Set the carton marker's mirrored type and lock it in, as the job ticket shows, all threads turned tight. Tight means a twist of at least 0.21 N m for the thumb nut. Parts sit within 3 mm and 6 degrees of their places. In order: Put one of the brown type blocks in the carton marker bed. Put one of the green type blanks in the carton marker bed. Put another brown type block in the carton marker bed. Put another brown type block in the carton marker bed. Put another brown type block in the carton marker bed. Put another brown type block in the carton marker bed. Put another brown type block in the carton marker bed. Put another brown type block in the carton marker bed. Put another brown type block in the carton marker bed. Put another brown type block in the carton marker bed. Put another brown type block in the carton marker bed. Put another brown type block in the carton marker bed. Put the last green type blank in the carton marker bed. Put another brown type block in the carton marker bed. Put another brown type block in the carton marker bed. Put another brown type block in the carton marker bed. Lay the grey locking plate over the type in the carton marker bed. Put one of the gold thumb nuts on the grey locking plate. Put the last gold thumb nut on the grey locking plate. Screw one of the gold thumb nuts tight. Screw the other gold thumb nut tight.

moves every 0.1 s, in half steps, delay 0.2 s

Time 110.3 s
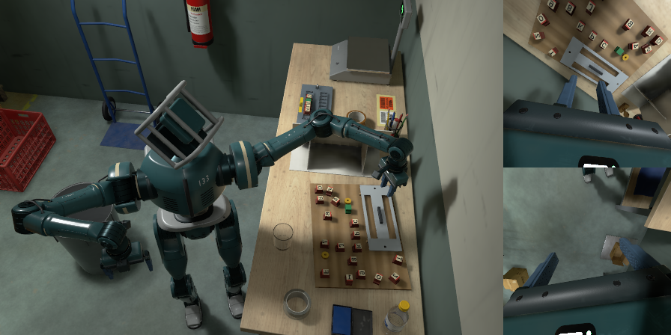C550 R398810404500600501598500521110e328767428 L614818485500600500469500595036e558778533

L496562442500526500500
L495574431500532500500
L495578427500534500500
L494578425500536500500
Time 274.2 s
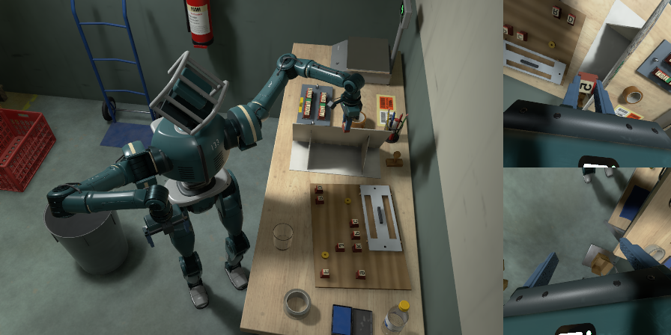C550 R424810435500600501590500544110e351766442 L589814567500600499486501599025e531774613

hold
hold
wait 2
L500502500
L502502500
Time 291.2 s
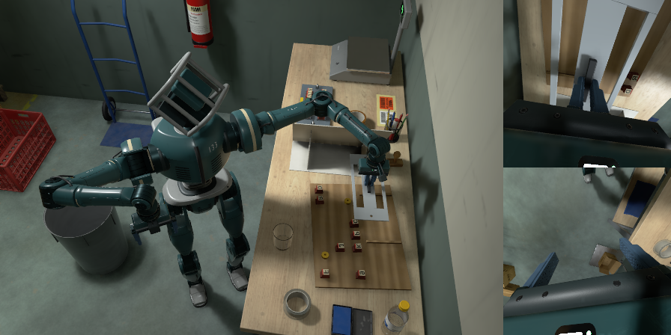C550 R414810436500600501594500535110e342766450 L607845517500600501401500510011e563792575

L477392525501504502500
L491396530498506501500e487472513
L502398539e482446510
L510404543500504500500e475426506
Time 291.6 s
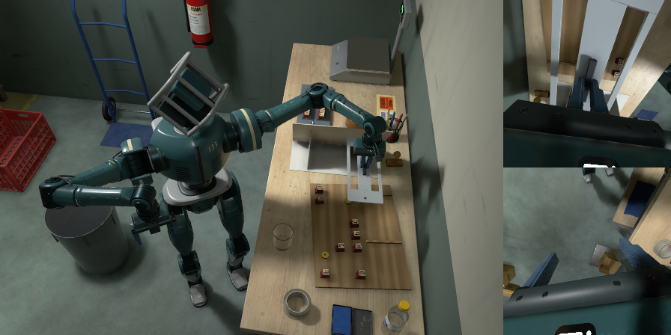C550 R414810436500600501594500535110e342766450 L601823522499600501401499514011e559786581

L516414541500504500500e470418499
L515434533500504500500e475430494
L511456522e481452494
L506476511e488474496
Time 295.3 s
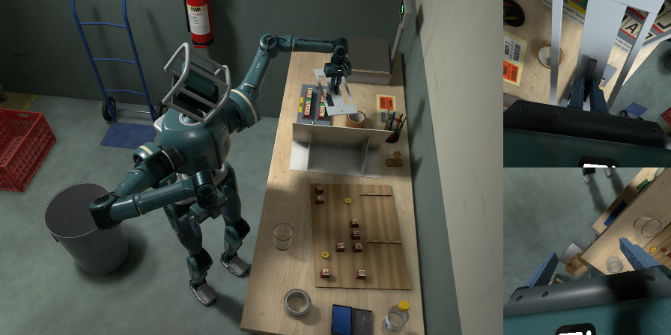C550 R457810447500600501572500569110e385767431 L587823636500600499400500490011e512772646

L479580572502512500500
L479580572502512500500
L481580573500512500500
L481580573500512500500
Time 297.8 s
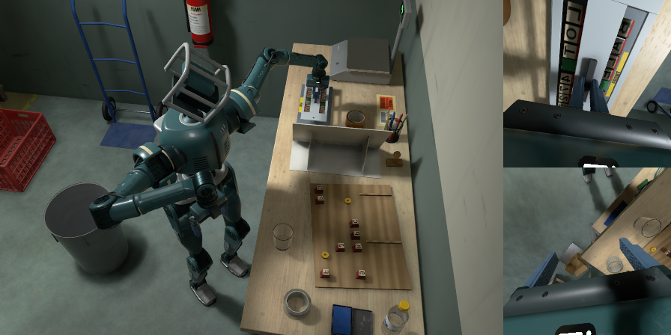C550 R457810447499600500572500569110e385767431 L574874681500600500401500517011e511792651

L500518502
L498516500
L500518500
L500518500
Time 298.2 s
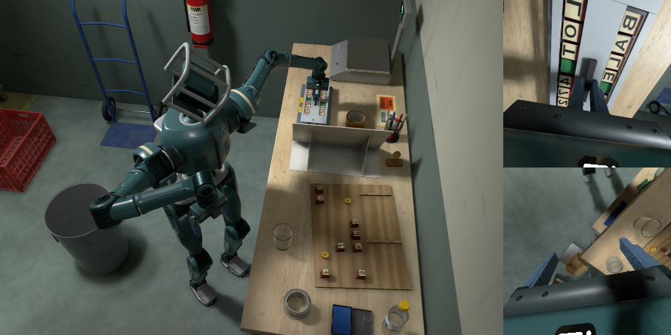C550 R458810447499600500572500569110e385767431 L574879682501600500402501517011e512794651

L500516498
L500508498
hold
hold
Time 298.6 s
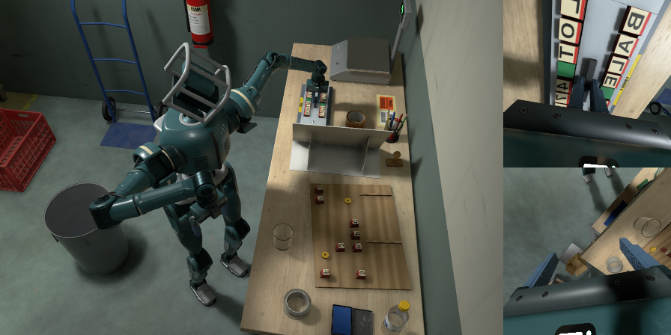C550 R458810447499600500572500569110e385767431 L574883682501600500402501517011e514797651

L500500500500500500510
L500500500500500500508
hold
hold
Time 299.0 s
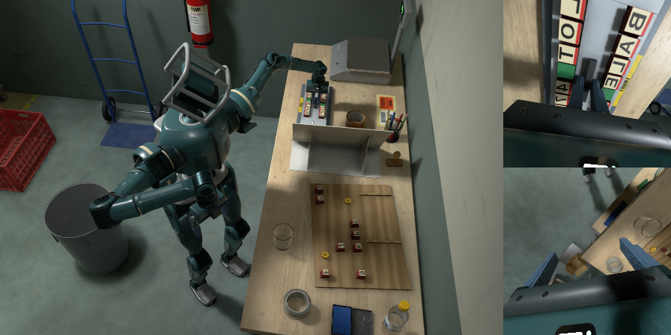C550 R457810447500600500572500569110e385767431 L574884682500600500402500517017e514797650

L500498500
L500482500
L500464498
L505440488
L515424471500500500520
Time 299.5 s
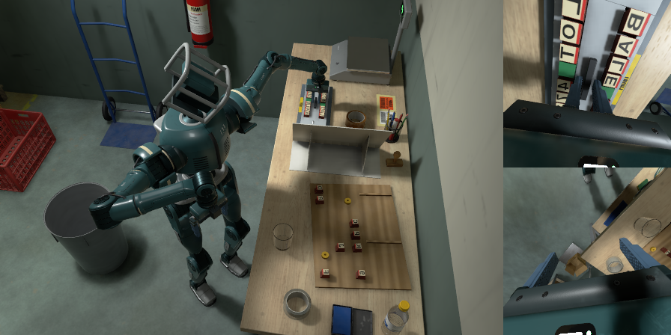C550 R457810447499600500572500569110e385767431 L575882682501600500402500517019e514796651

L529426446
L543440424
L550452414
L552454410
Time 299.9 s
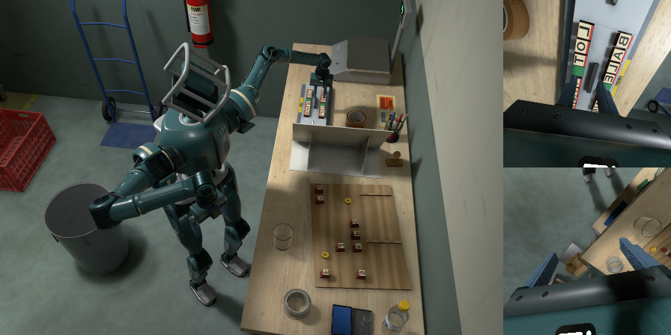C550 R457810447500600500572500569110e386767431 L579867674501600500402501517038e511789651

L550454408
L550454410
L550454410
L548454410
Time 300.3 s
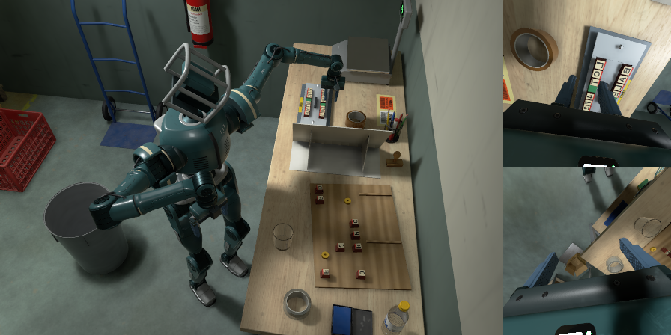C550 R457810447499600500572500569110e386767431 L588858658501600500402501517039e516785648

L543454407
L539454405
L533454405
L529454400
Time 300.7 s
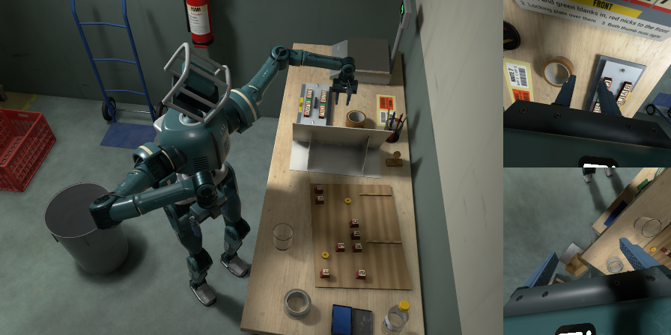C550 R457810447499600500572500569110e386767431 L599847636501600500402500517039e524786644

L523454402
L519452399
L513454399
L509456398
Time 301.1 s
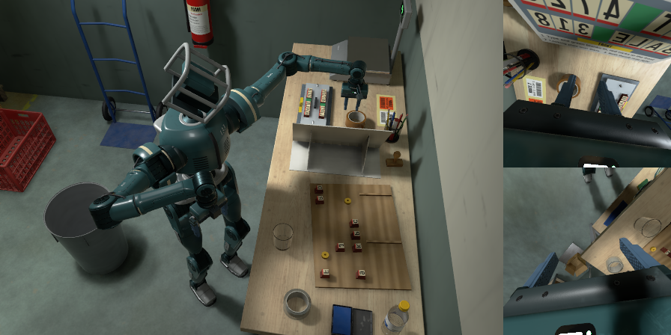C550 R457810447499600500572500569110e385767431 L605838618501600500402500517039e533790638

L503456398
L499456400
Re502500500 L496464415e539518447
Re502500500 L494472433e523492466
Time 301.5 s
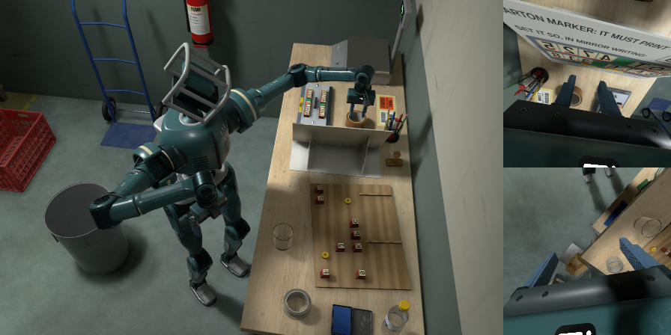C550 R457810447499600500572500569110e385767431 L607828594501600500402501517039e543798629

Re502500500 L493474445e516480475
Re502500500 L491474441e516478473
Re502500500 L487470423e519472464
L483466402e520468456
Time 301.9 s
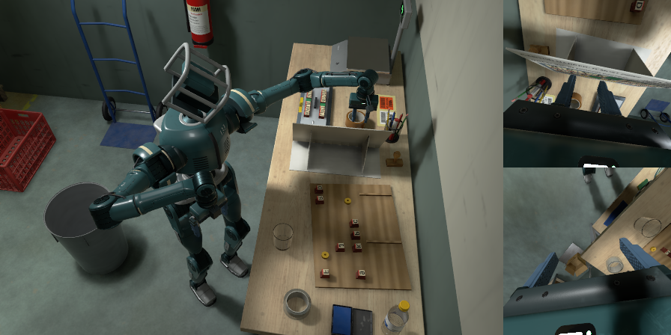C550 R457810447499600500572500569110e386767431 L605822580500600500402500517039e550799620

L478470394e525472444
L474478391e526478438
L472490391e522484438
L472500391498498500500
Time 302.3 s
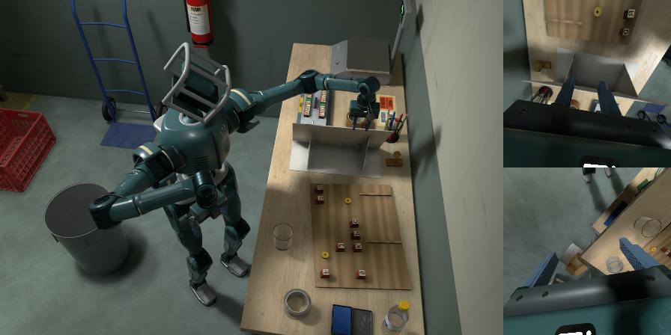C550 R457810447499600500572500569110e386767431 L601815560500600500402500517039e554793611

L470510393
L465518394500498500500e514488439
L465530396500498500500e509486443
L465538400500496500500e507496442
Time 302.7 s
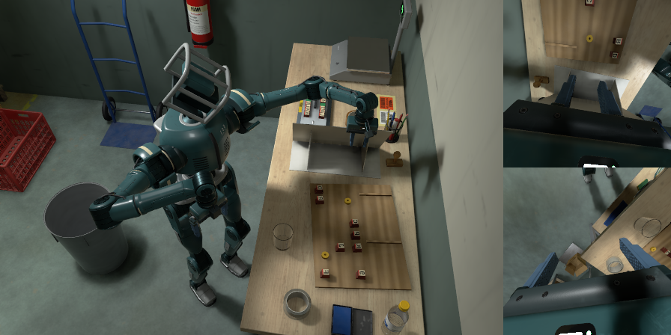C550 R457810447499600500572500569110e386767431 L595816537501600500401501516039e559790597

L464546404498496502500
L464552408498496502500
L464558410
L464562414500496500500
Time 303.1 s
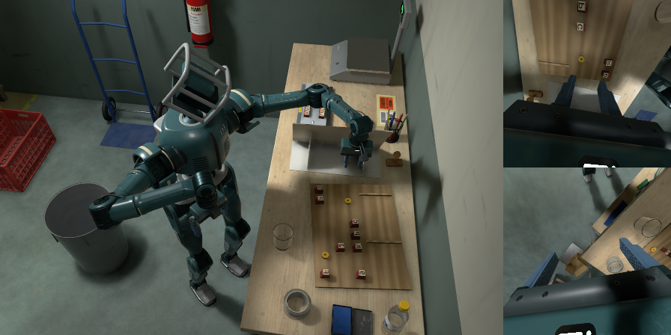C550 R457810447499600500572500569110e386767431 L588824517500600500401500514039e560790585

L463568418
L463570420500496500500
L463574422498496500500
L463574422498496500500e489526439
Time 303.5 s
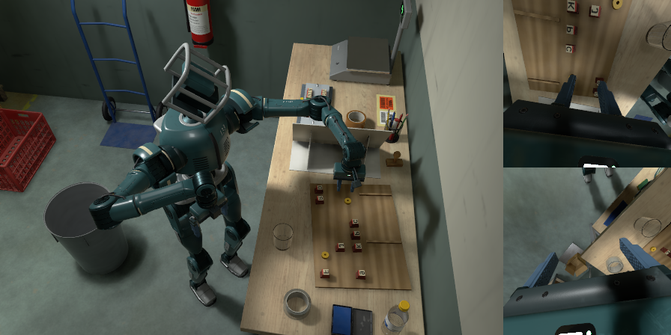C550 R457810447500600500572500569110e386767431 L580838499500600501401500511039e561794571

L463574424e484530432
L463572422500496500500
L463574422
L463572422498496500500
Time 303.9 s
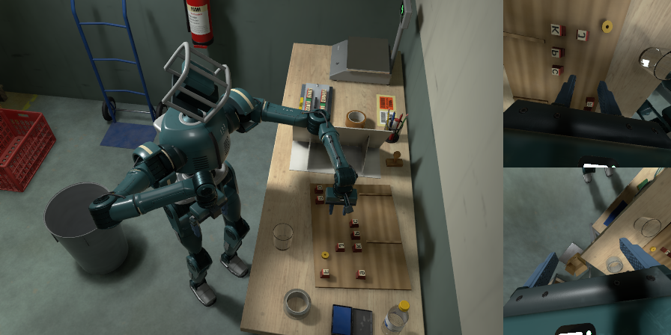C550 R457810447500600500572500569110e386766431 L573853483500600500400500509039e558800558

L464570428498496500500
L470562437
L476548450500498498500
L485532467500498498500
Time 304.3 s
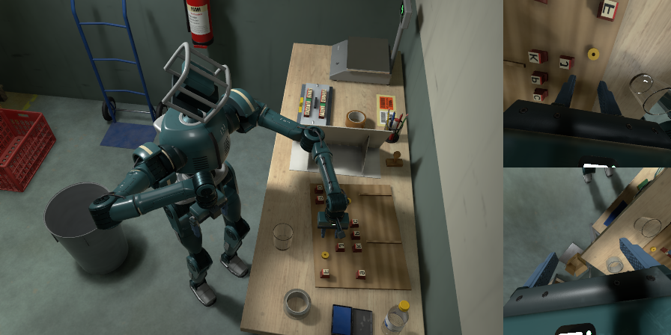C550 R457810447499600500572500569110e386766431 L565868467499600500400499506039e551808542

L493516485
L498508496
hold
hold
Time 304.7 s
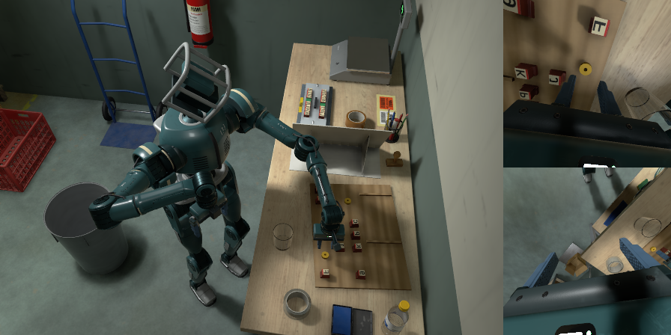C550 R457810447500600500572500569110e386766431 L563874461500600501400500505039e545812533

L500500500
hold
hold
hold
L502500502
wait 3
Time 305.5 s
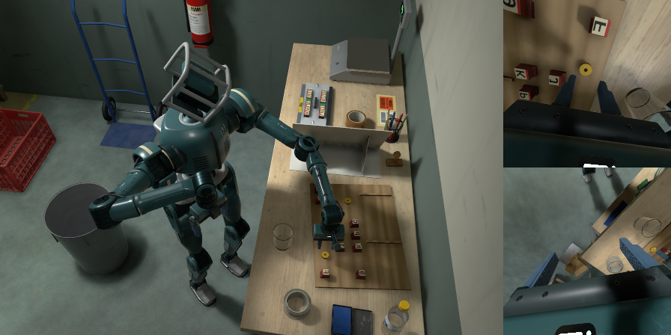C550 R457810447500600500572500569110e385766431 L563874461500600500400500505039e545812534

L500514498
L502530496
L502544496
L502550496
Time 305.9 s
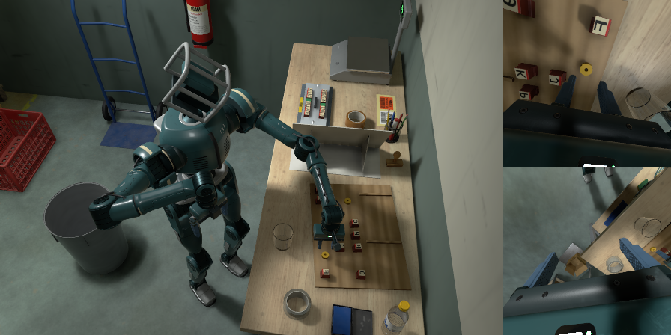C550 R457810447500600500572500569110e385766431 L563875461500600500400500505039e545812533

L502550496
L500542498
L500532500
L500522500
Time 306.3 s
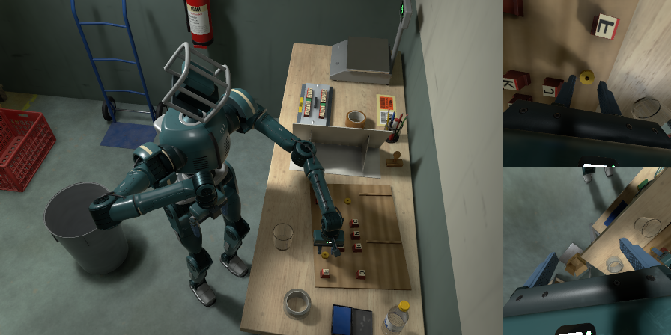C550 R457810447500600500572500569110e385766431 L563885461500600501400500505039e542817531

L500512500
hold
hold
L500500500500500500460
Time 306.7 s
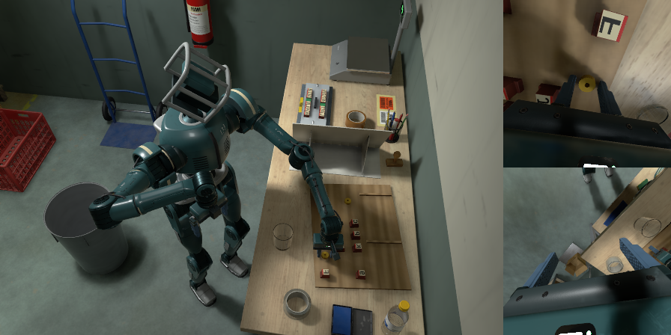C550 R457810447499600500572500569110e385766431 L563890460500600500400500505039e540819530

hold
hold
hold
hold
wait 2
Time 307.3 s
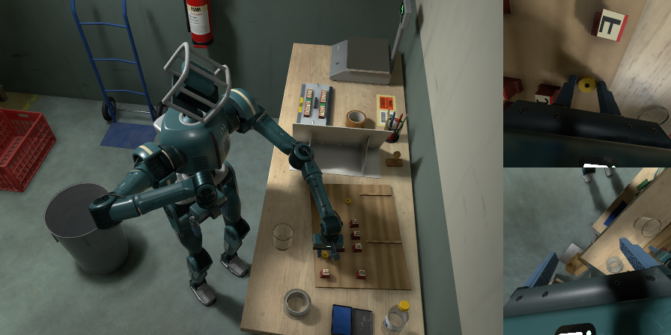C550 R457810447500600500572500569110e385766431 L563890460500600500400500505038e540820530

hold
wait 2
L500484500
L500464500
L502436500e521464512
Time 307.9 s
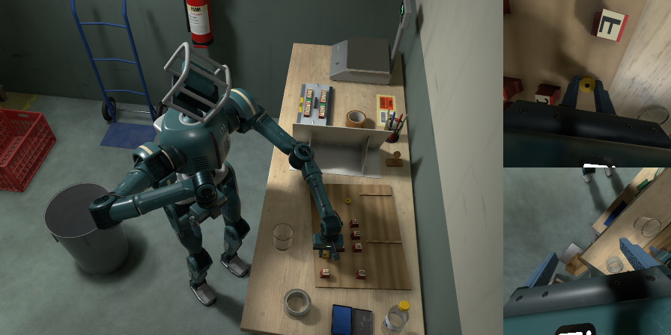C550 R457810447499600500572500569110e385766431 L563890461500600500400500505026e540820530

L502416502e525452516
L501404512500502500500
L500400524500506502500
L498408544500512502500
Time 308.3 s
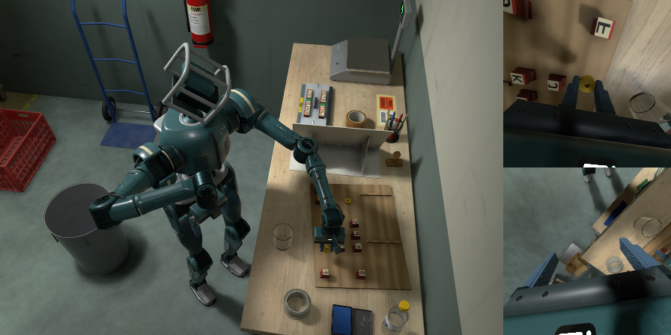C550 R457810447499600501572500569110e385767431 L564876461501600500400501505026e544813532

L496414562500516500500
L493422574500518500500
Re498500500 L489428579502518500500e535466577
L484434583502518500500e531468579
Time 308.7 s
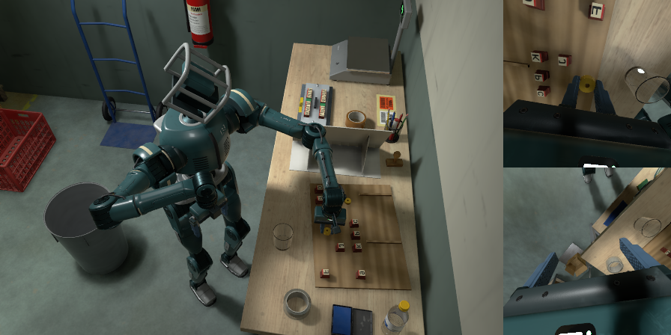C550 R457810447500600501572500569110e386767431 L563859469501600500401501512026e553805543

L482438583502518502500e523474576
L482440585502518502500e519478580
L482438587502518500500e513474576
L480440587500518500500
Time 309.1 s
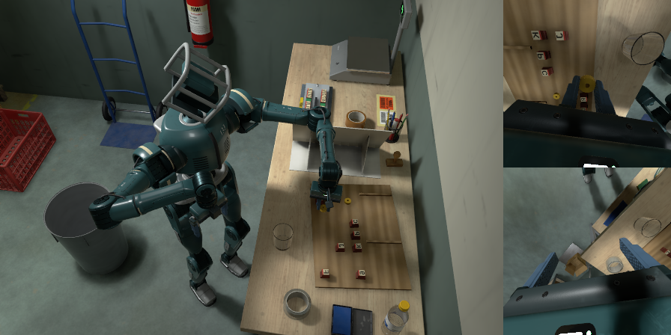C550 R457810447500600501572500569110e385767431 L560843488500600500404500527026e559799560

L480440587500518502500
L480438585502518502500e499470572
L480440585502518500500e493454576
L481442581502518500500e489458573
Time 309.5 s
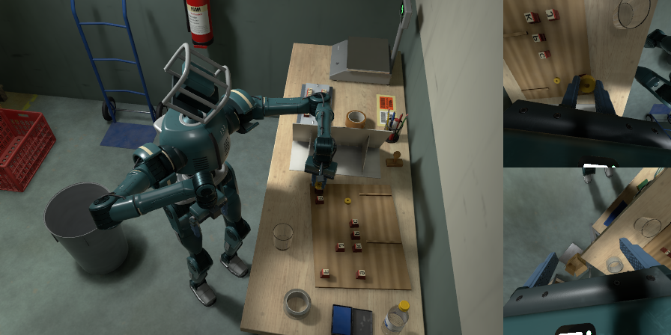C550 R457810447499600501572500569110e386767431 L555831506500600499408500539026e561794577

L481446575502516500500e486464567
L487462557502512502500e487476553
L491474537500508502500e491486537
L496486518
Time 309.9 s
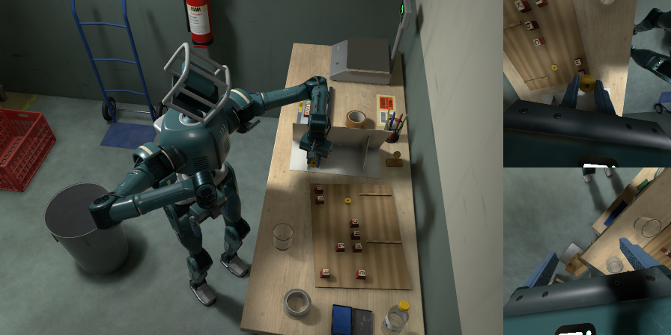C550 R457810447499600501572500569110e385767431 L551819522501600500413501549026e559786592

hold
hold
hold
hold
hold
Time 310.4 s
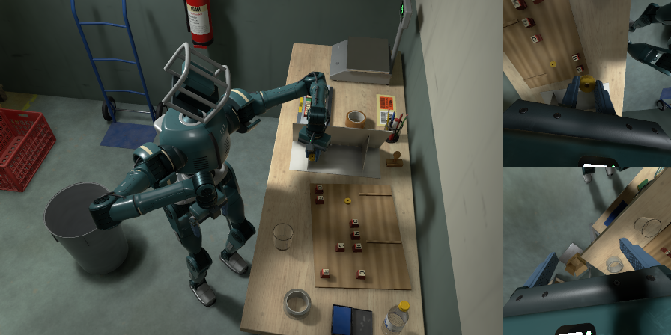C550 R457810447500600500572500569110e385767431 L551817526500600500414500552026e558784597

B499502503
B497507512
L500500502 B493514526
B489520539
B486526550
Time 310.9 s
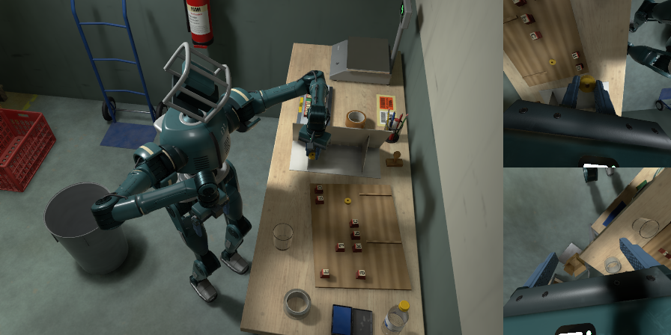C550 R460810449500600501571500571110e387767432 L552817529500600500413500550026e558784599

B484531558
B482533563
B482534565
B482532563
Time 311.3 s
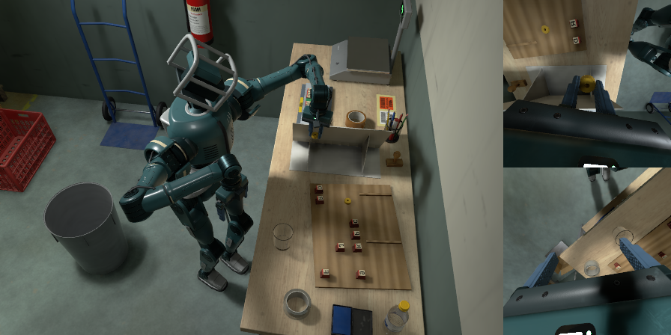C550 R476810464499600501561500579110e407767438 L556817555500600500408500538026e553784627

B484530557
B486526549
B490520538
B493513525
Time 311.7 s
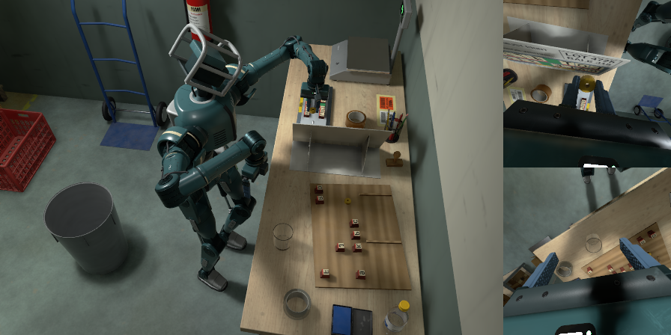C550 R496810491499600500544500590110e432766449 L557817596500600500402500519026e541784662

B497506511
B499504507
B500508514
B500515526
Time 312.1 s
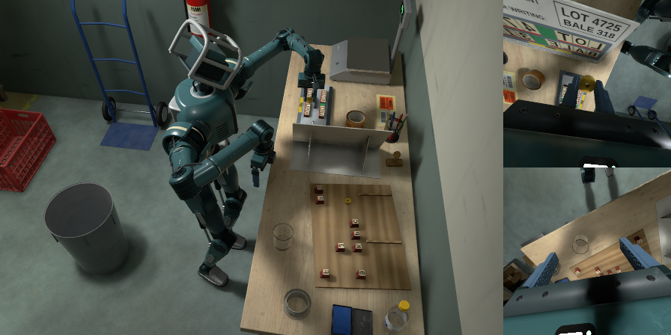C550 R502810500499600500539500592110e442766456 L555817609500600500401500513026e534784677

B499522536
B498528545
B498532551
B498535556
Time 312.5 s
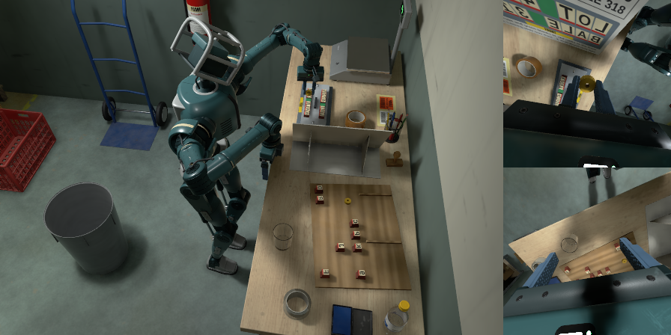C550 R509810509499600500533500595110e452767462 L556817621500600500400500506026e529784688

B497536558
B497536558
B498533554
B498529549
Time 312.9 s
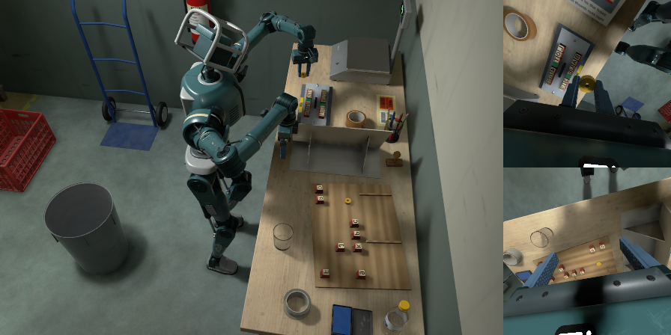C550 R526810538499600500515500599110e475767479 L551817657500600500401500488026e516784714

B498525542
B499520532
B499513521
B500506510
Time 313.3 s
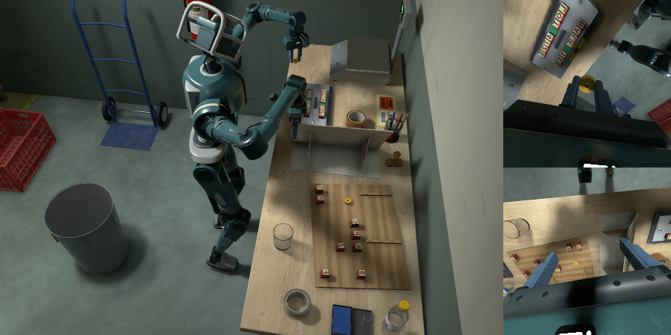C550 R534810562499600500502500600110e494766498 L544817683500600500403500475026e499784736

hold
hold
hold
hold
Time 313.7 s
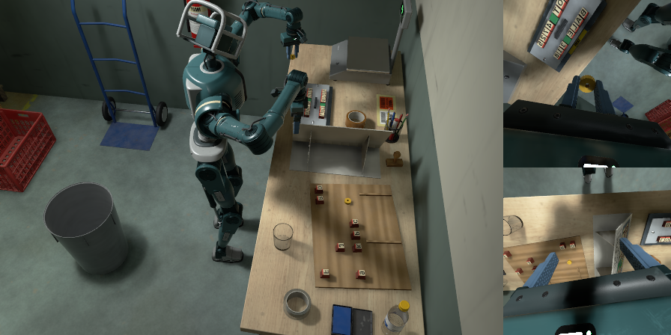C550 R536810566499600500499500600110e498766503 L542817688500600500404500472026e495784742

hold
E488502
E462506
E427512
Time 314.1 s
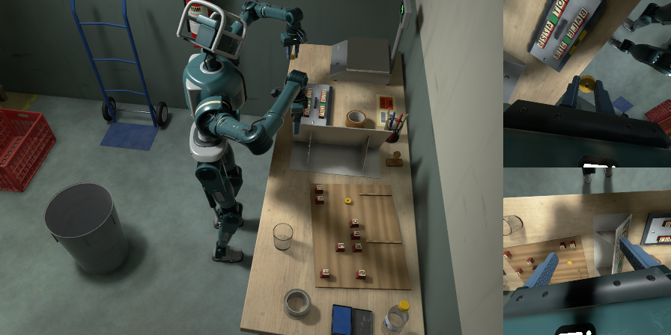C550 R536810566499600500499500600110e498767503 L542817688500600500404500472026e495784742

E394517
E370521
E360523
E364523
